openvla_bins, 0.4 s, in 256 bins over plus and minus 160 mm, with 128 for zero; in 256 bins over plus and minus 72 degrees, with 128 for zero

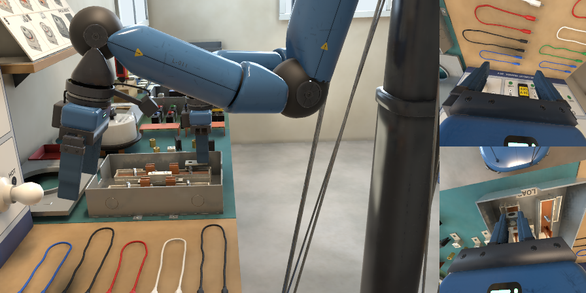R -42 23 1072, 3 94 34, 1 34 -94, 23. L -220 49 677, -21 93 29, 2 30 -95, 94. Base. Camera 475, -3 -94 -35

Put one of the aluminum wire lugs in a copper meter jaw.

127 133 129 128 129 128 0 128 128 128 128 128 128 255 128 128 128
